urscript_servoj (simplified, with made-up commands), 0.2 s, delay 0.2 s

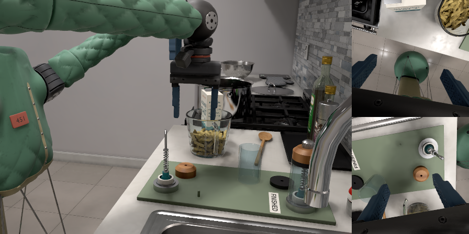R joints 133 43 -119 105 -61 85 -38, 728 -214 1106, -1 0 -100, -100 0 1, 74. L joints 130 45 -99 112 -57 98 -113, 622 160 1205, 0 0 -100, 0 -100 0, 110. Torso joints 523. Camera 804 -964 1311, -15 95 -28, 99 16 1
right: servoj([2.3166, 0.7535, -2.0818, 1.8273, -1.0591, 1.4906, -0.6582])
right: rq_move(83)
left: servoj([2.2666, 0.7854, -1.7302, 1.9479, -0.9990, 1.7066, -1.9788])
left: rq_move(0)
set_torso([0.523])

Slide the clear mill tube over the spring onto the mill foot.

right: servoj([2.2238, 0.6215, -2.0786, 1.6256, -1.0635, 1.4653, -0.7303])
left: servoj([2.2687, 0.7863, -1.7289, 1.9495, -0.9973, 1.7072, -1.9772])
